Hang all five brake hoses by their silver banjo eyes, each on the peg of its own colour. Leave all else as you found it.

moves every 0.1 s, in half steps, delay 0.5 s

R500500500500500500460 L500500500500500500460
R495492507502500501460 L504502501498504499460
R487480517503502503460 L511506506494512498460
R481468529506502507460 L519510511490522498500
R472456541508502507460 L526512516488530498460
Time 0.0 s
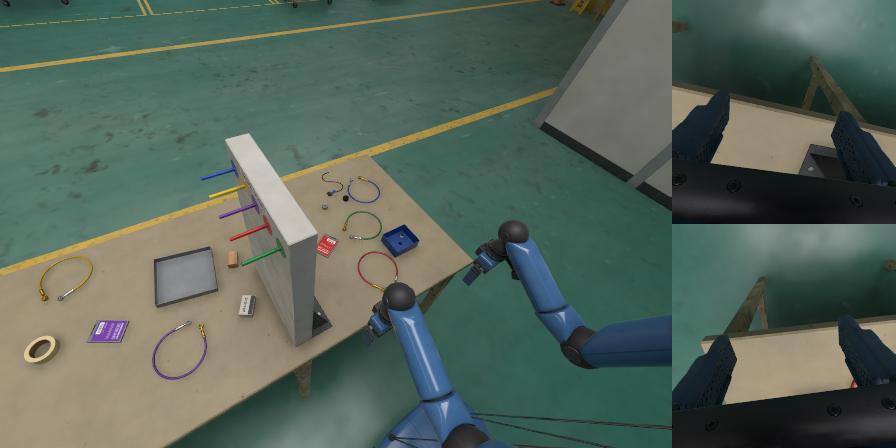C550 R635715381500600500418500443094e668680312 L549723333500600500418500443094e577677259

R468450546510504508473 L534518519484540498461
R468448546509504510500 L539520521480546497500
R473454539507502509500 L543520522478550496500
R480462531506502507500 L542518520480550497500
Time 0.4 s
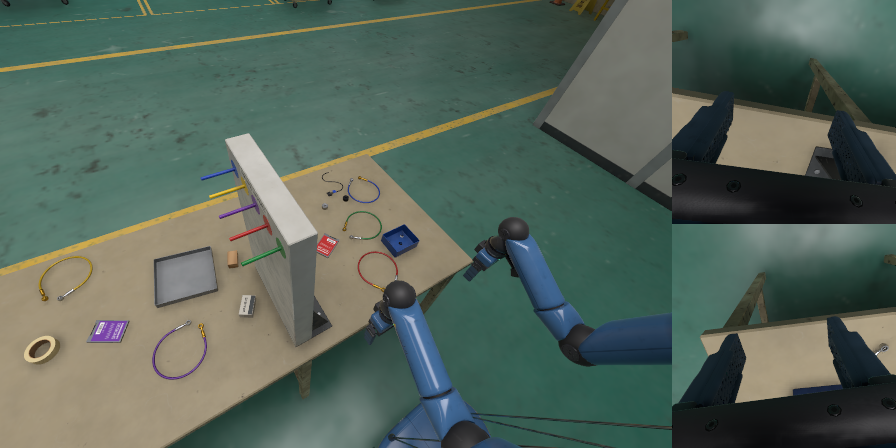C550 R633711385497600503417499444061e666679315 L552724334501600496413499451073e577677262

R486474520505502504500 L538516518482544496500
R491484512504502501500 L533512514484538496500
R495492507504500501500 L526510512486532497500
L518508509491524497500
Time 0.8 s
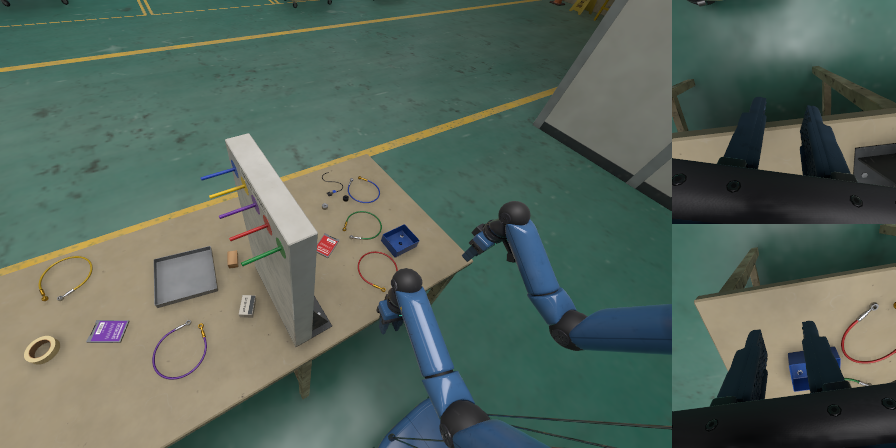C550 R626700394491599509416498446034e662676323 L560728339499598481401496483034e578673272

L512504507494516498500
L509502503496510499500
L504500500498506499500
L500500500
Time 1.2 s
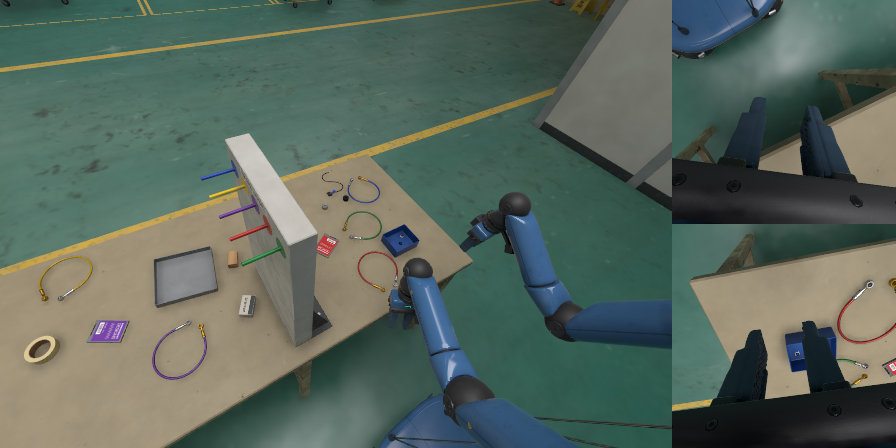C550 R624696398489599513415498447034e661675326 L567732343494595469401498514034e581668281

L500500500
hold
hold
B501499500
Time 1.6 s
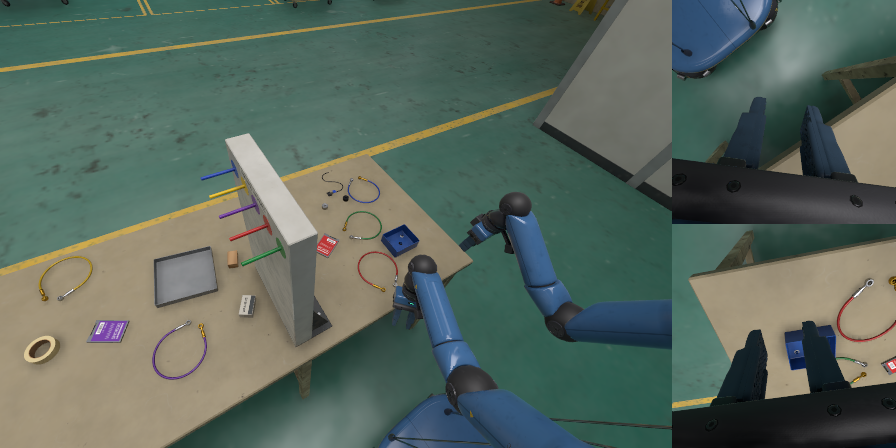C550 R624696398489599513416498447034e661675326 L569732343492594467403500523034e582666284

B505497500
B510494500
B514491500
B518488499
B522486499
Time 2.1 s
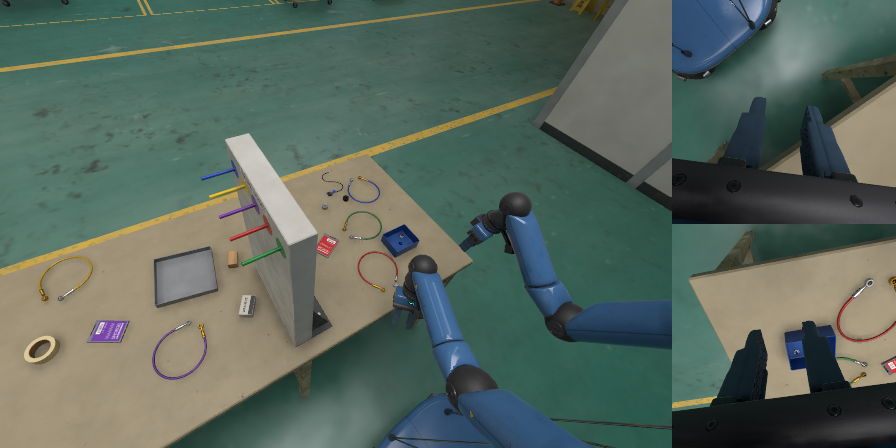C550 R624696398489599513416498447034e661675326 L569732344492594467403500523034e582666284

B526484500
B529482500
B531481499
B533480499
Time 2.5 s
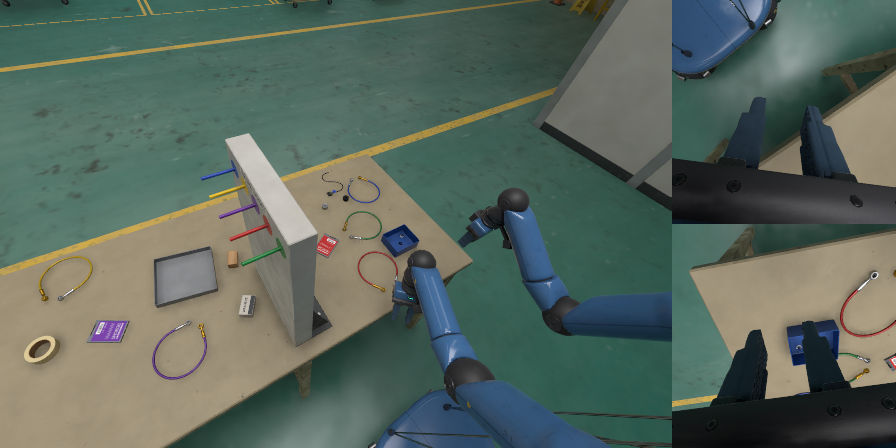C550 R624696405489599513415498447034e661675333 L569732350492594467403500523034e582667291

B534479499
B534478500
B534478500
B533479499
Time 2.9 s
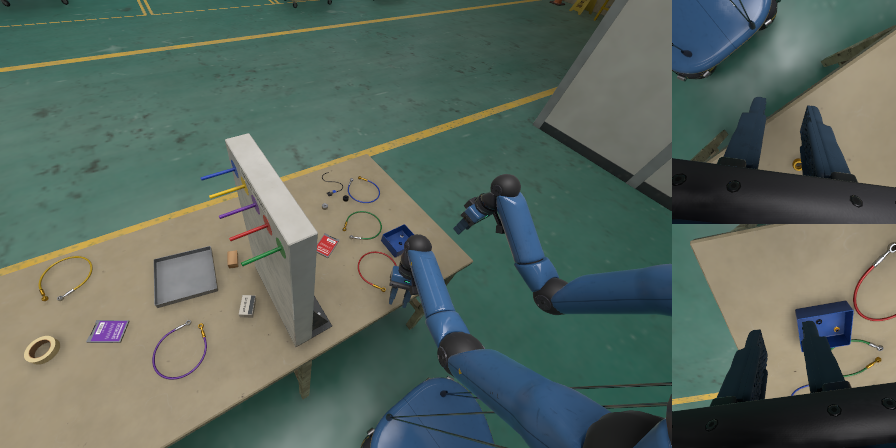C550 R623696420489599513415498447034e660675348 L569732365492594467403500524034e581666306

B532481499
B529482500
B526483500
B523485499
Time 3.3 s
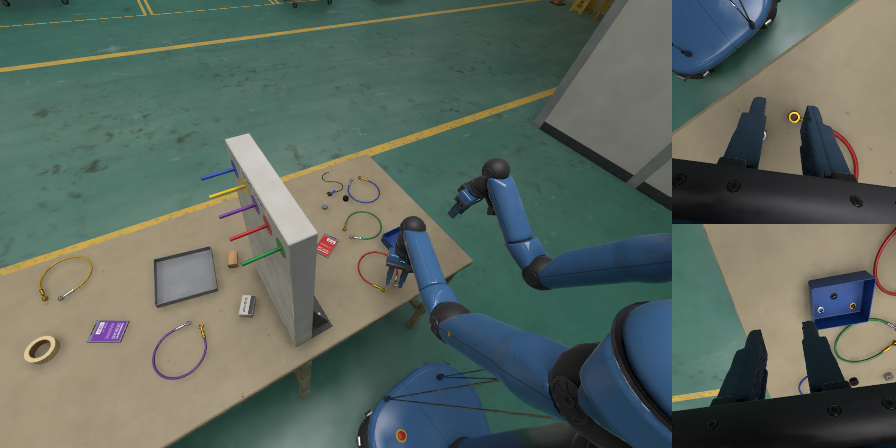C550 R623696438489599513415498447034e659675366 L568733384492594467403500524034e580666324

B520488499
B515491500
B511494500
B506496500
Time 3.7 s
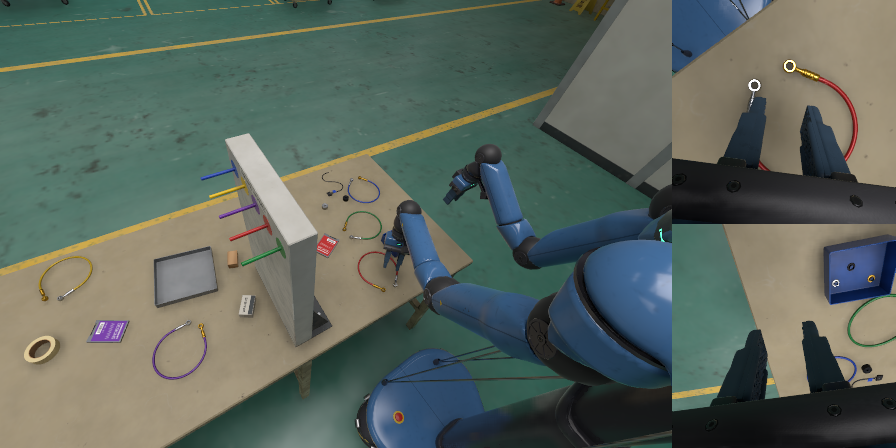C550 R622697453489599513415498447034e659675381 L567733399492594467403500524034e580666340

hold
hold
hold
hold
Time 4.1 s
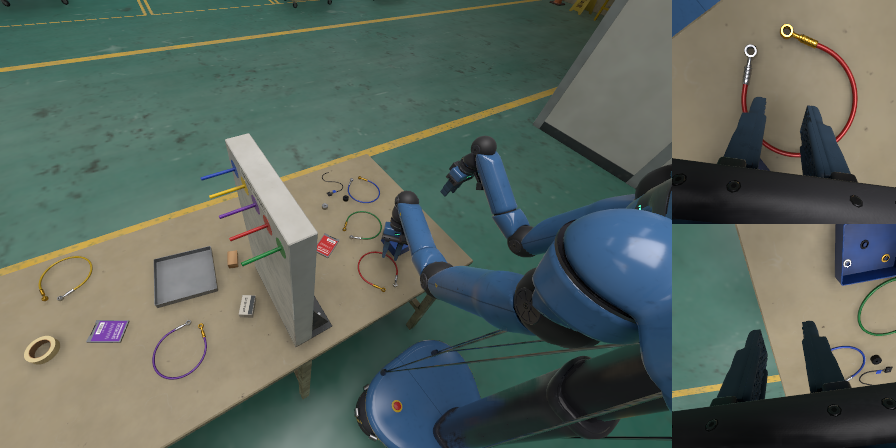C550 R622697462489599513415497447034e659675389 L567733408492594467403500524034e579666348

hold
hold
L510504491500502500500
L520510480
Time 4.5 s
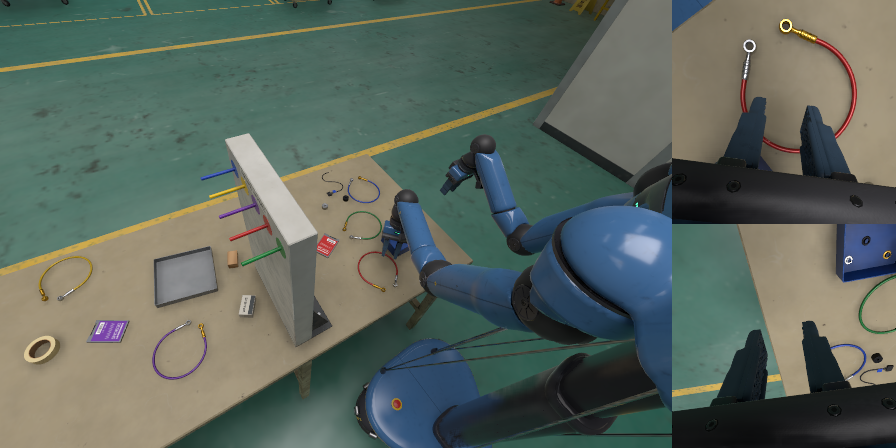C550 R622696462489599513415498447034e659675390 L567732408492594467403500524034e579666349

L531518469500504500500
L534526464500506500500
L534536465500506500500
L529540474500506500500
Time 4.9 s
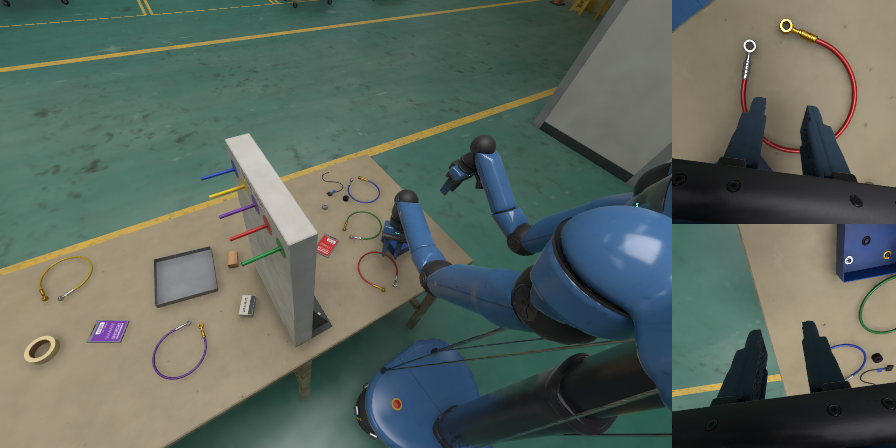C550 R622697462489599513415498447034e659675390 L568733408492594467403500524034e580667348

L517538483
L508532490500504500500
L504522495
L503514499
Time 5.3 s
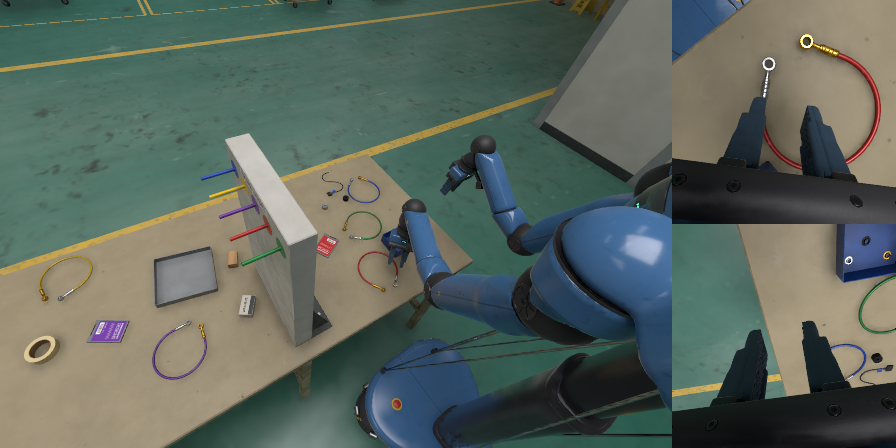C550 R622696462489599513415498447034e659675390 L575739400491594467404500528034e583671341

L500506500
hold
hold
hold
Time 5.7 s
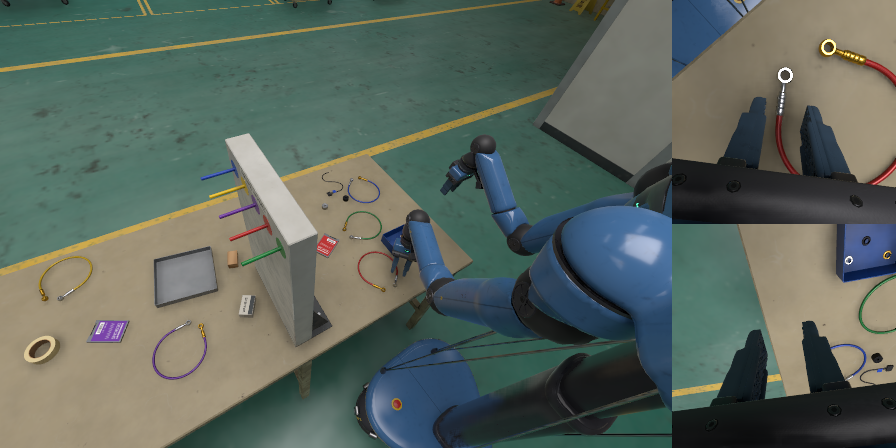C550 R622696462489599513415498447034e659675390 L578746398489594467405500531034e584672339

L500508494500496500500
L498518487500494500500
L498526489
L500528494500498500500
L501520498
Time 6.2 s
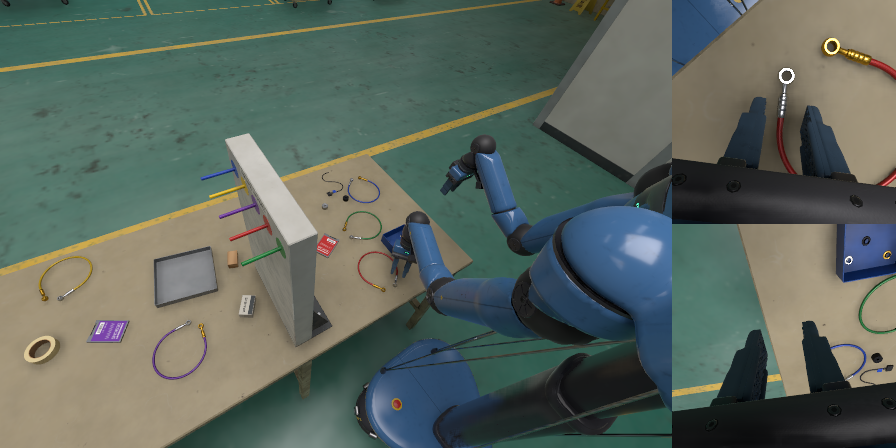C550 R622696462489599513415498447034e659675390 L578747398489594468405500531034e584672339

L500510500
L500504500
L500504500
hold
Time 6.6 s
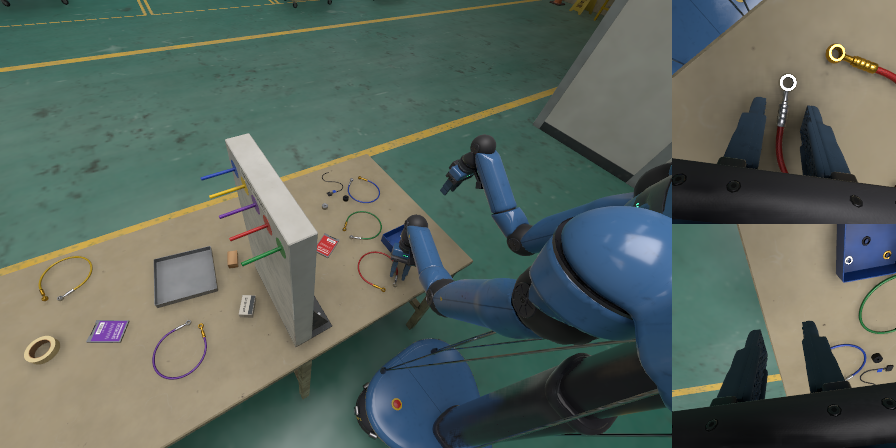C550 R622696462489599513415498447034e659675390 L577751396490594467404500528034e584672339

L500504500500500500466
hold
hold
hold
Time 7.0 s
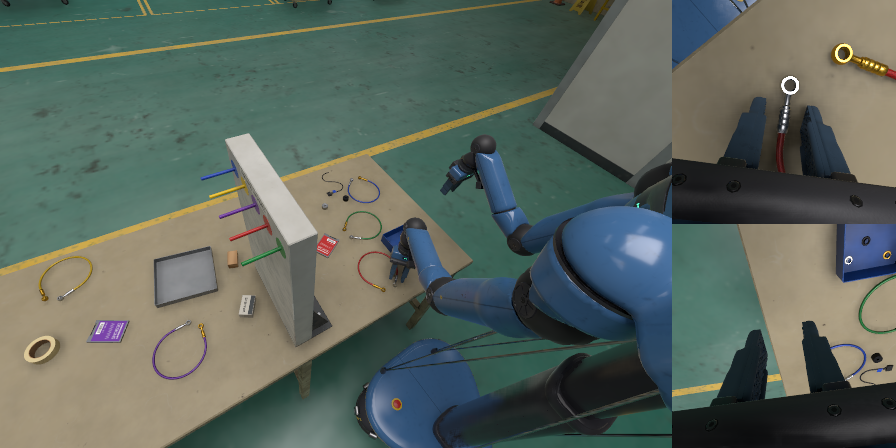C550 R622696462489599513415498447034e659675390 L577753396491594467404500528034e584672339

hold
hold
hold
hold
R490490511 L498488499
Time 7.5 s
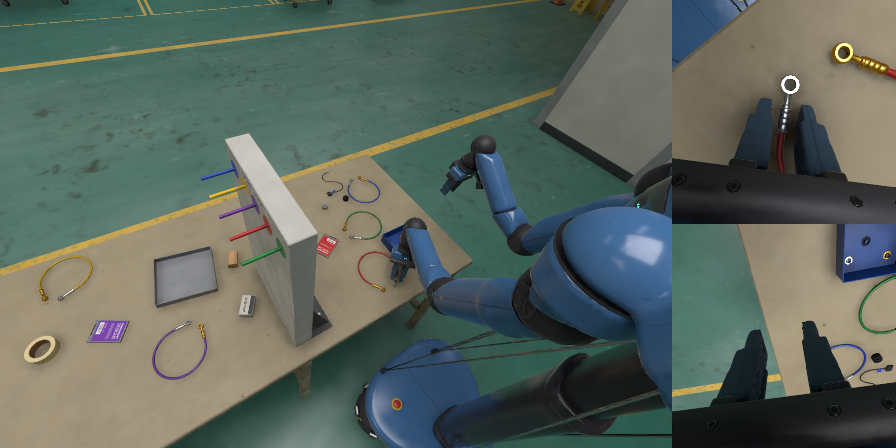C550 R622696462489599513415498447034e659675390 L578753396491594467404500528011e584672340

R478480524503502499500 L499470502
R466470535505502498500 L504448512506494494500
R458460544505502498500 L511434523516488486500
R449448552506502496500 L518420532522484480500
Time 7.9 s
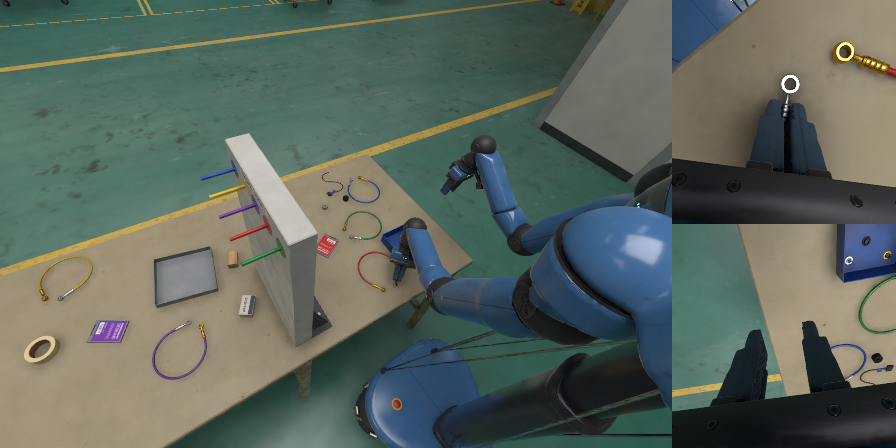C550 R622696462489599513415498447034e659675390 L578753396491594467404500528009e584672340

R445440557508502496500 L524406539528480476500
R449442552506504496500 L525390541532476471500
R457450542505504498500 L527380537533474467500
R467460533504502499500 L527374531532474465500
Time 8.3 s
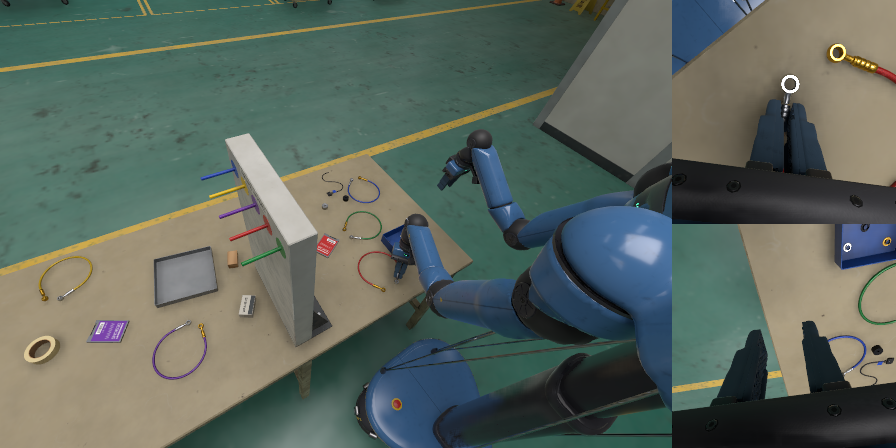C550 R617691468490598515415500448034e653671398 L578745398495595471403502525009e583674335

R477468523503500499500 L528372523528472463500
R486478514503500499500 L526370516523470461500
R493488508 L523368508519470458500
R497494503 L519366500514470454500
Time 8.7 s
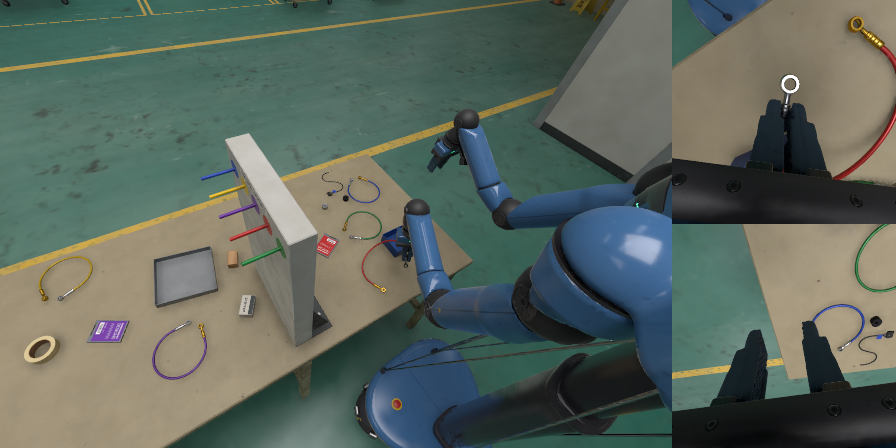C550 R606679480494598519413505450034e643660409 L583723406516598494402517511009e581676330

L517366493509470452500
L512366485501470449500
L506366477494470445500
L499368468487470442500
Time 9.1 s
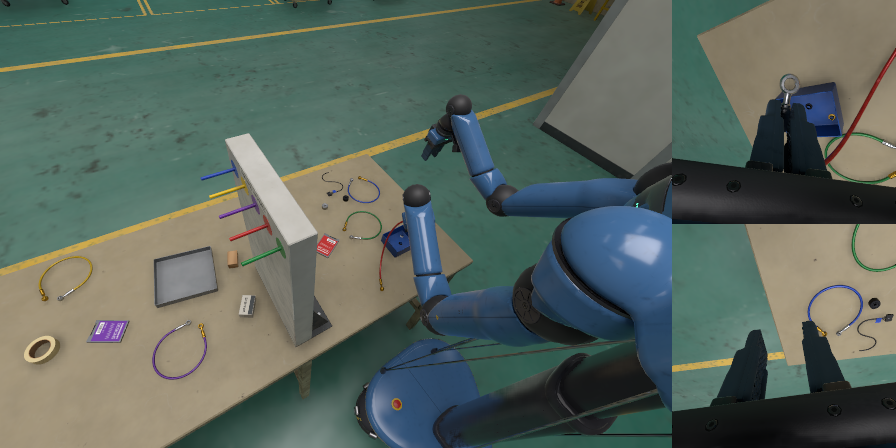C550 R601673484495598521413506451034e640656413 L589695410541589519409542496009e578676328

R500500500 L492372459481474440500
L482378451475476440500
L476384444469480440500
L469388438462482440500
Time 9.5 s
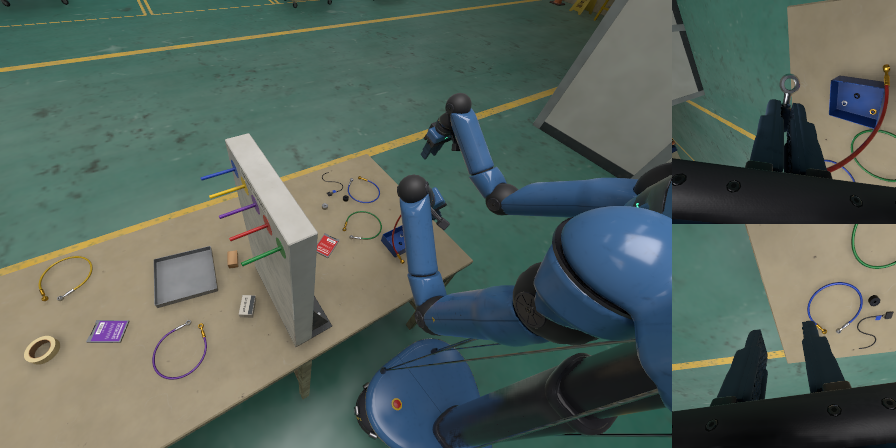C550 R601673485495598521413506451034e640656413 L592666408563569535433571479009e573676329

L463390431460486441500
L459396426459488443500
L457398425459490443500
L456402422458490444500
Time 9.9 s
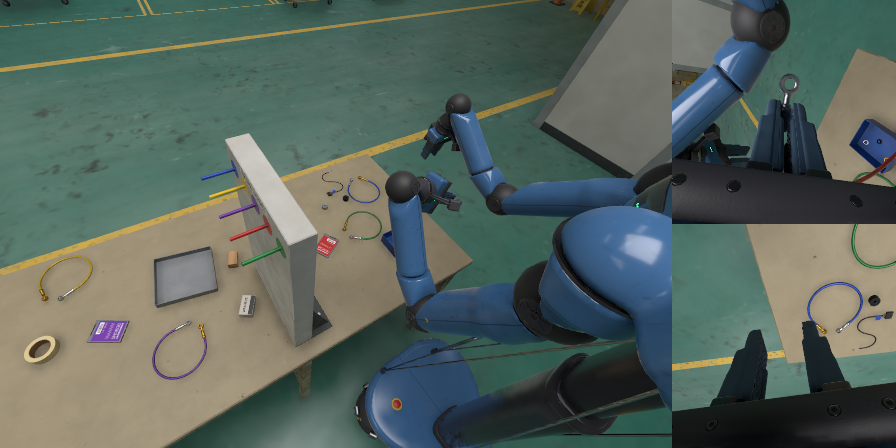C550 R601673485495598521413506451034e640656413 L589639398580544541475587456009e566674329

L455404420460492447500
L460410424463494450500
L463420431467494456500
L471430440473496463500
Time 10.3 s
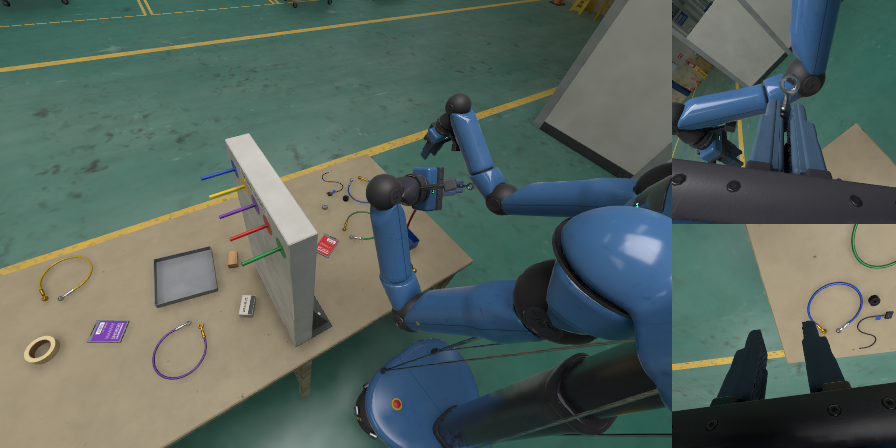C550 R600673485495598521413506451034e640656413 L581615383589519542517571431009e556672327

L475438451478498467500
L481450463482498472500
L486464474486498480500
L492476482492498487500
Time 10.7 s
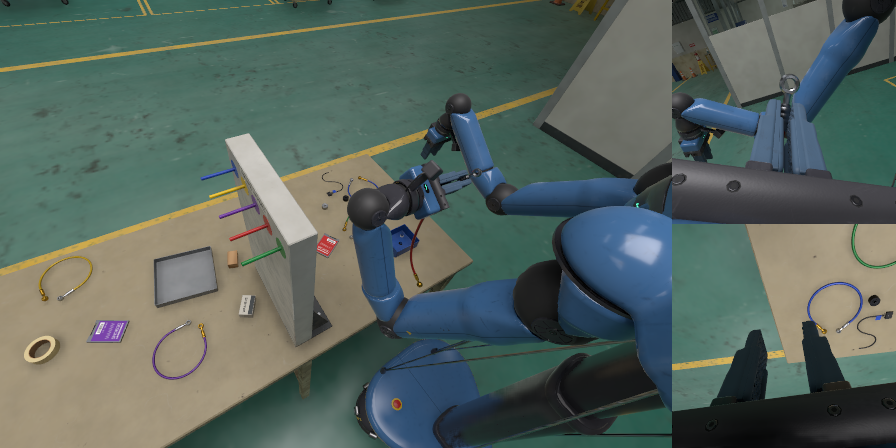C550 R600673485495598521413506451034e640656413 L572596366589498546543536417009e545670322

L496484488496500492500
hold
hold
hold
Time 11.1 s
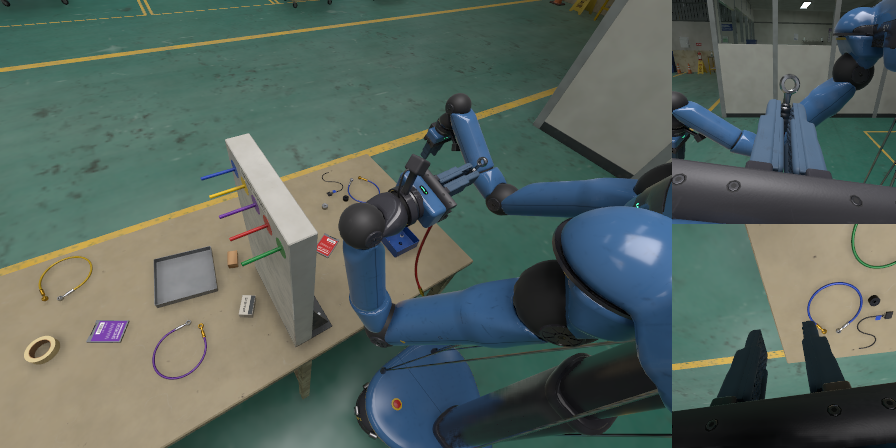C550 R600673485495598521413506451034e640656413 L567584357586486549551512415009e539668317

hold
hold
B500504500
B500510500
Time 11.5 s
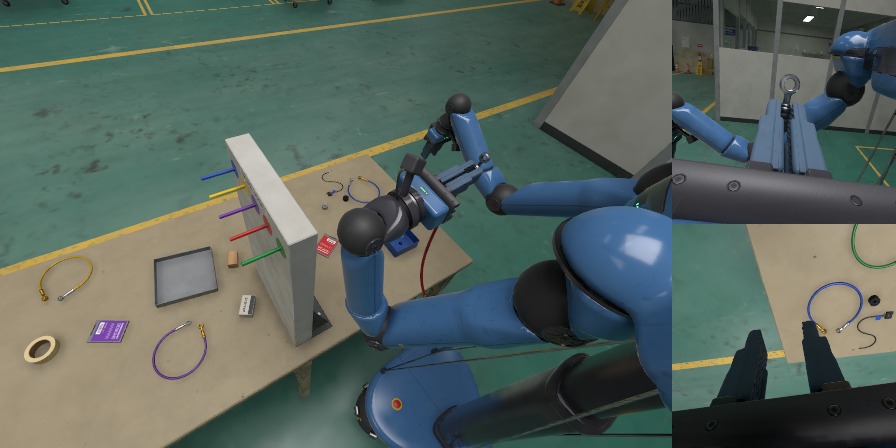C550 R601673485495598521413506451034e640656413 L566581354585484550552507415009e538667317

B501518500
B502525500
B502531500
B502537500
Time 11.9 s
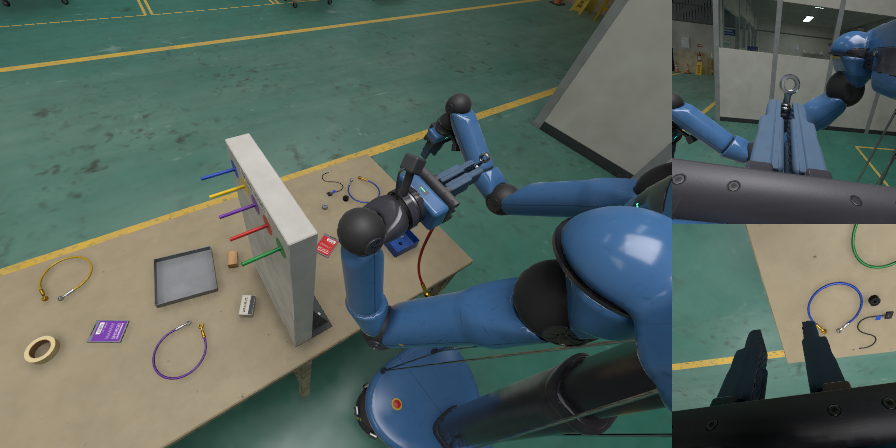C550 R600673485495598521413506451034e639656413 L566581355585484550552507415009e538667316

B503543501
B504548500
B504552500
B503555500
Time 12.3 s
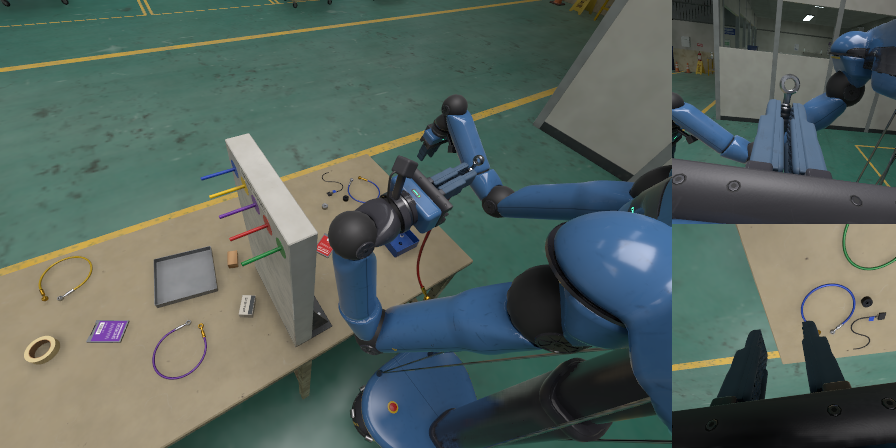C550 R594673480495598521413506451034e630656408 L559581350585484550551508415009e529667311

B503559501
B504561501
B504562500
B504562500
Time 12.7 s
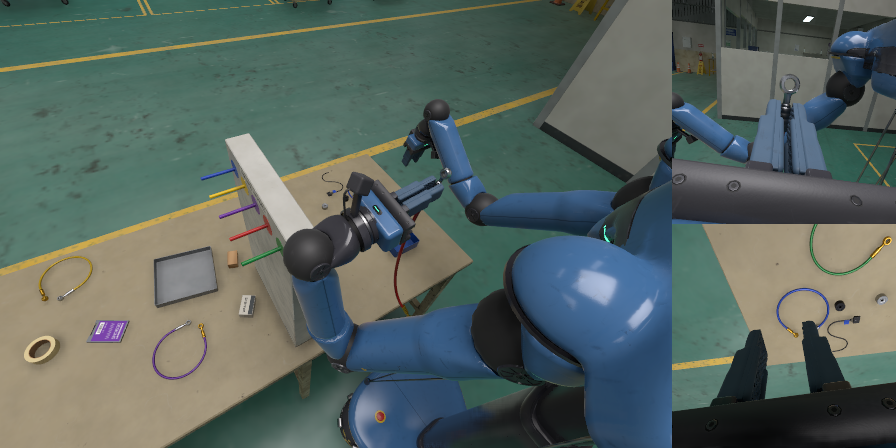C550 R576673470495598521413506451034e612656397 L541581340585484550552508415009e511667300

B504563500
B504561500
B504559500
B504556501
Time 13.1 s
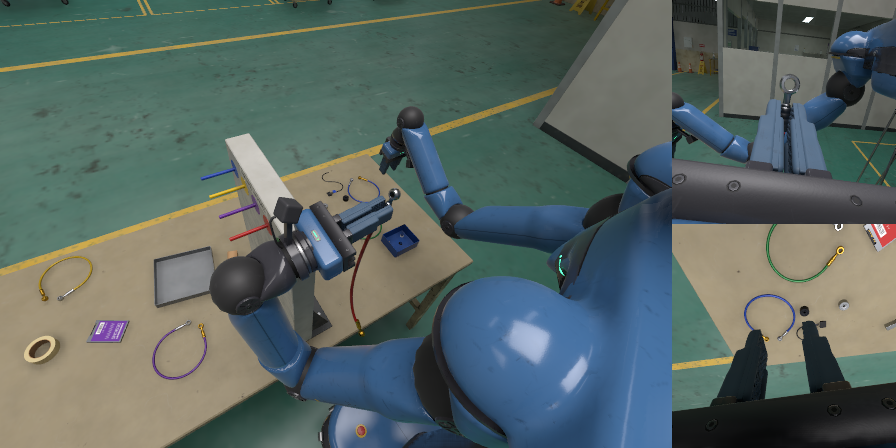C550 R553673456495598521413506450034e589656383 L518581326585484550552508415009e488667286

B504552501
B503547500
B503543500
B502538500
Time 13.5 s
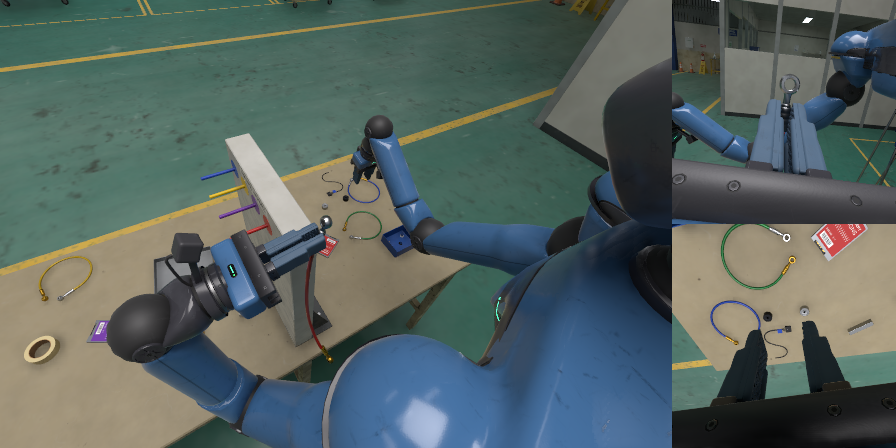C550 R529673442495598521413507451034e565656369 L494581312585484550552507415009e464667272

B502531500
B501525500
B501518501
B501511500
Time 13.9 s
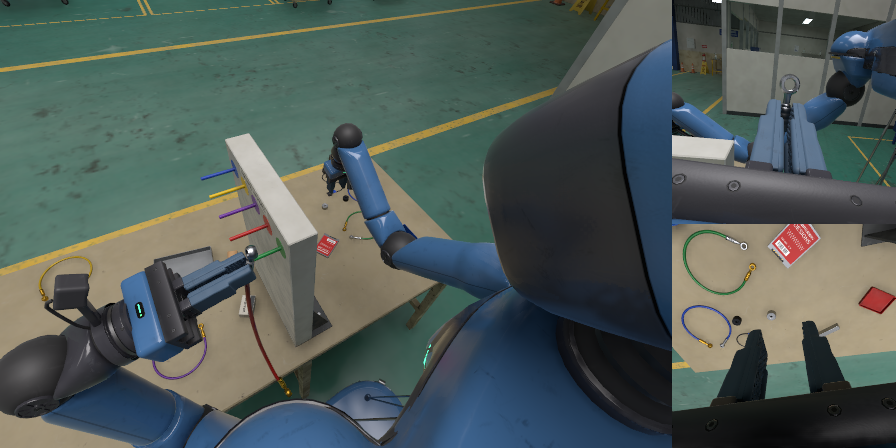C550 R509673431495598522413507450034e547656358 L474581300585483550552507415009e445667261

hold
hold
hold
hold
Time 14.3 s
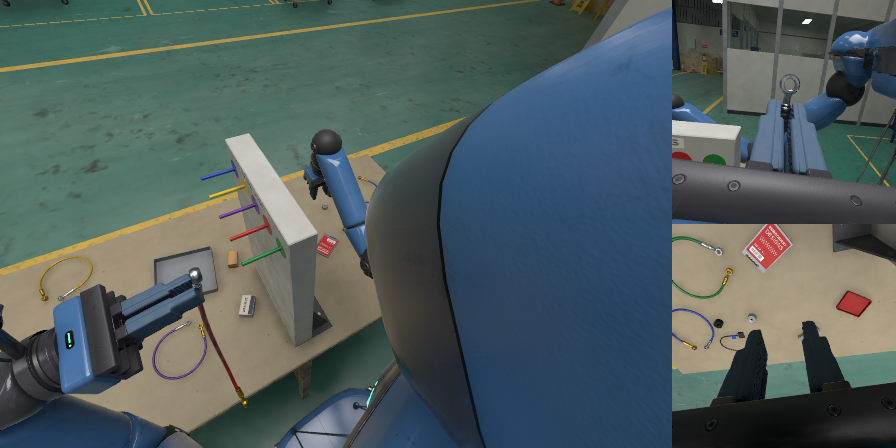C550 R497673424495598522413507450034e537656352 L463581293585483550552508415009e436667255

hold
hold
hold
hold
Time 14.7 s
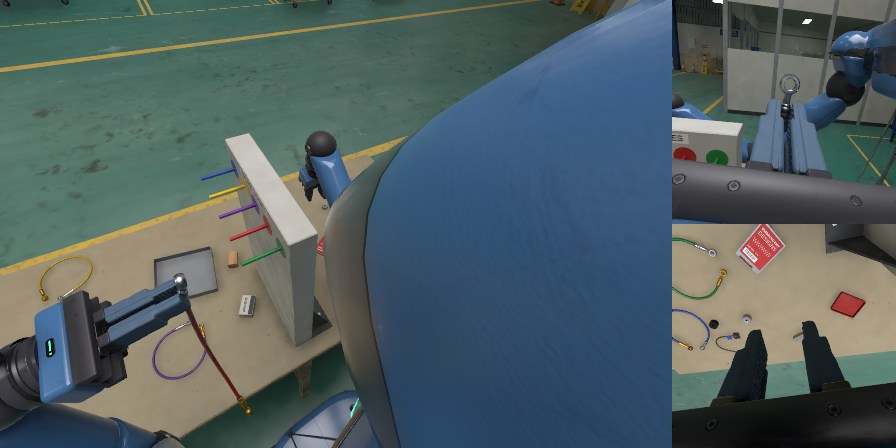C550 R496673423495598521413507450034e536656352 L462581293585484550552507415009e435667255

hold
hold
hold
R501502498 L501504498
